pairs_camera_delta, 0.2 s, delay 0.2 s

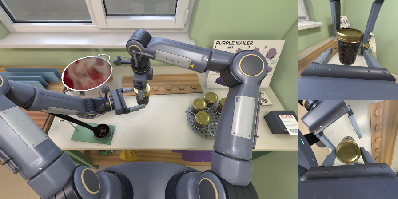R -31 -45 635, 0 58 82, 9 -81 58, 73. L -49 -10 673, 92 -20 33, 36 76 -54, 96. Base. Head 0 54. Camera 757, 0 -58 -82

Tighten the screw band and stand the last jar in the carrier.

R: position x=+1 y=-1 z=-1 rotation rx=-0.2 ry=-0.2 rz=-0.8 grip=-10 | L: position x=+23 y=-8 z=+5 rotation rx=+0.0 ry=-0.1 rz=-0.1 | head pan=+0.1 tilt=-0.1
